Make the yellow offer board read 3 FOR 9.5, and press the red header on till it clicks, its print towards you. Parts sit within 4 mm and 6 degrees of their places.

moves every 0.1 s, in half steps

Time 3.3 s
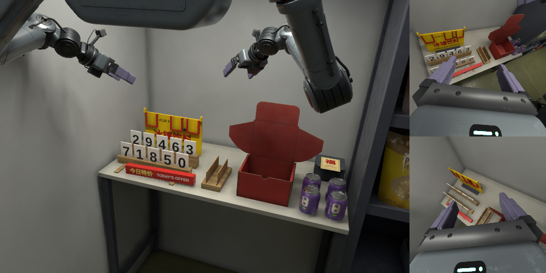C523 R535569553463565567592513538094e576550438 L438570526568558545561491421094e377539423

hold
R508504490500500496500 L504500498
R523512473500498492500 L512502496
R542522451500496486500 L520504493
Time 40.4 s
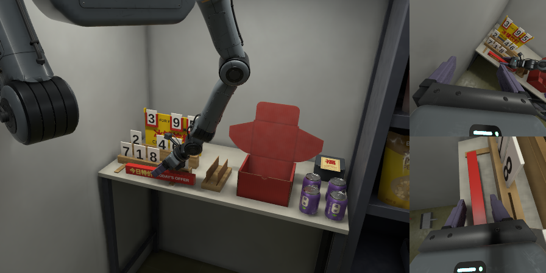C523 R458671549431568523532500595055e527553509 L388577482501564577599487510094e437546372

hold
R502500500500500500460
R502500500500500500470
hold
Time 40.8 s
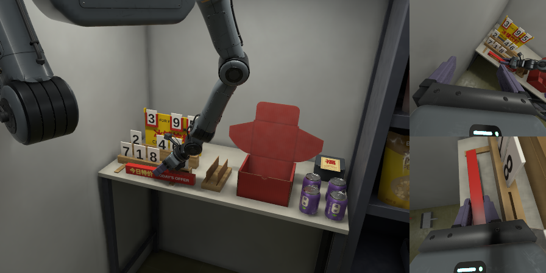C523 R458672548431569523532500595029e527553509 L388577481501564577599487510094e437546372

R500500500
hold
hold
R500478500
R500452500
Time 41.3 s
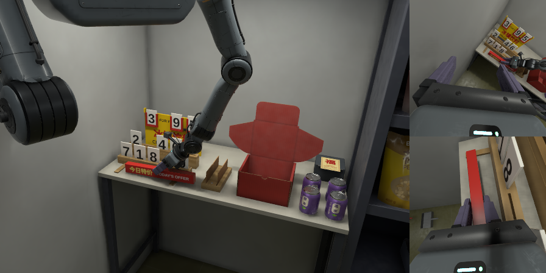C523 R458669548432569523532500595029e529552509 L387577481501564577599487510094e437546372

R502426502
R500408502
R500398504
R498398514
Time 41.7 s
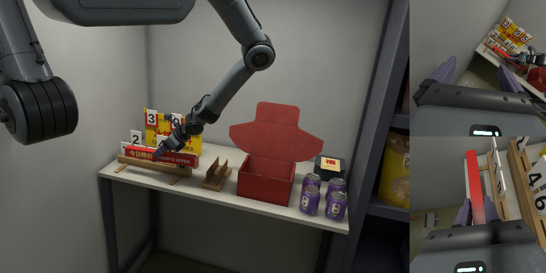C523 R459648549432570523532500595029e545541512 L388577481501564577599487510094e437546372

R495404536502500502500
R492412560502500504500
R491424578
R491432590500502502500
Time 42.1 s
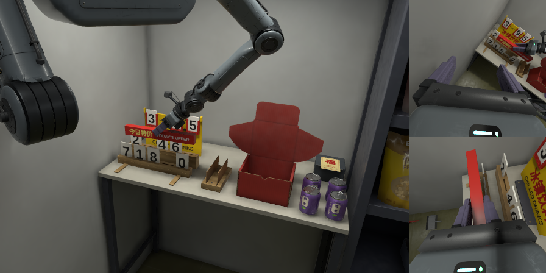C523 R457630563431568524532500595029e552529521 L388577481501564577599487510094e437546372

R493436596502504502500
R495440596
R503448596500502502500
R511458596
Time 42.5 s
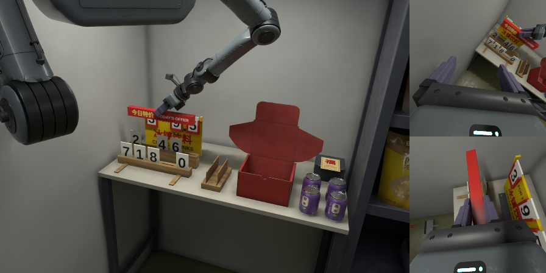C523 R456618584431567525534500594029e551523530 L388577482501564577599487510094e437546372

R519474593500500502500
R523484591
R529490591
R533496589
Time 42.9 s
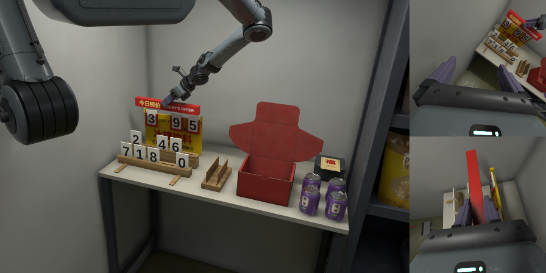C523 R462614605430567525534501594029e547522536 L388577482501564577599487510094e437546372

R530506575
R522512559
R513524534
R506530514
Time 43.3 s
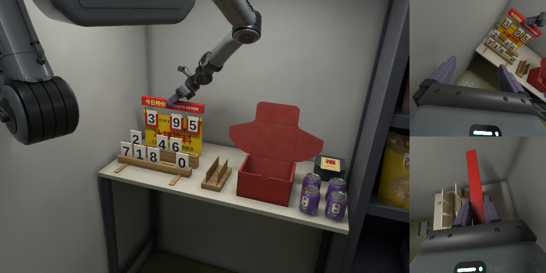C523 R466618616430567525534501594029e539525541 L388577482501564577599487510094e437546372

R502520502
R500506500
hold
hold
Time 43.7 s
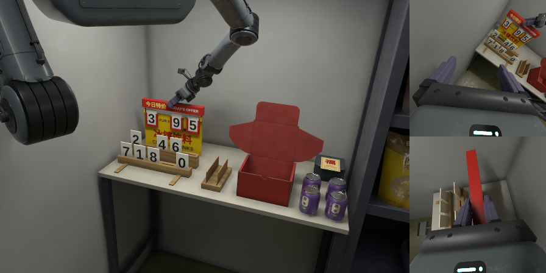C523 R466620616430567525534500594029e537526541 L388577482501564577599487510094e437546372

R500508500
R500516502
R500520502
R500520500
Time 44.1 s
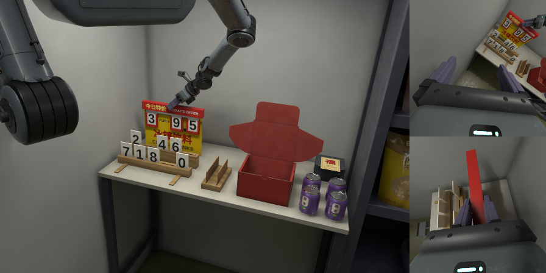C523 R466623616430567525534500594029e535528542 L388577482501564577599487510094e437546372

R500520498
R500520498
R502520494
R504524492
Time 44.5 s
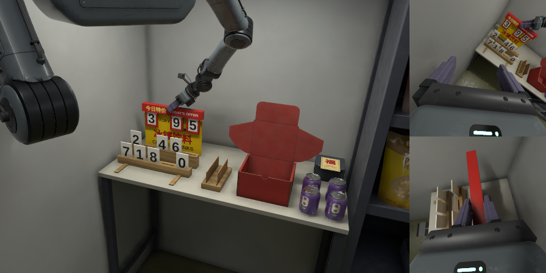C523 R466625616429566525534501594029e532529542 L388577482501564577599487510094e437546372

R504526492
hold
hold
R502516494
R502510496
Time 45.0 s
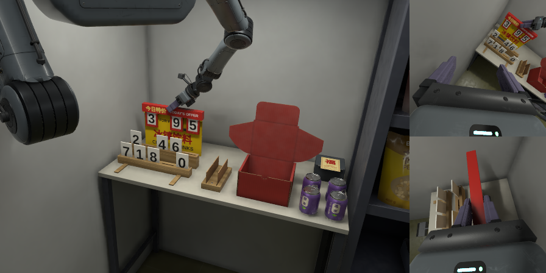C523 R466625616429566525534501594029e532529542 L388577482501564577599487510094e437546372

R502502496
R502496498
R502494498
hold
hold
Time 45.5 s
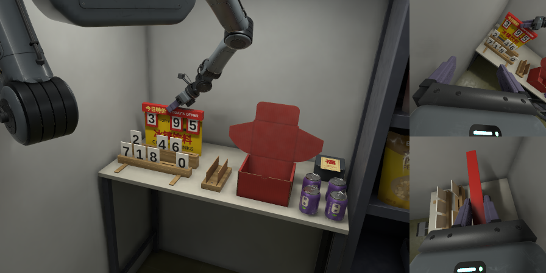C523 R466625616430566525534501594029e532529542 L388577482501564577599487510094e437546372

R502500500500500500500
hold
hold
hold
R502500500500500500515
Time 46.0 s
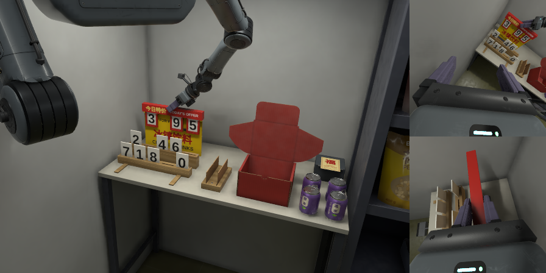C523 R466625616430566525534501594029e532529542 L388577481501564577599487510094e437546372

hold
hold
hold
hold
hold
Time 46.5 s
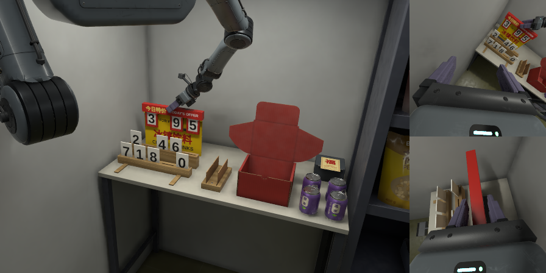C523 R466625616430566525534501594044e532529542 L388577482501564577599487510094e437546372

R498492500500500500520
R498472498
R502452496
R504444490
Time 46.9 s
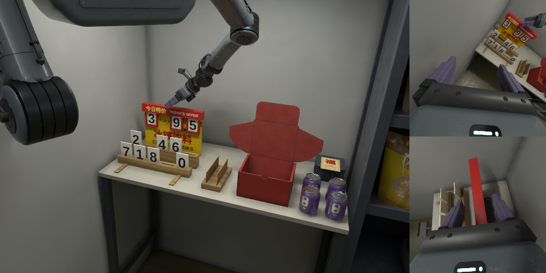C523 R466618616430567525534500594064e537526542 L388577482501564577599487510094e437546372

R507450476
R514468452
R520484429
R525492409
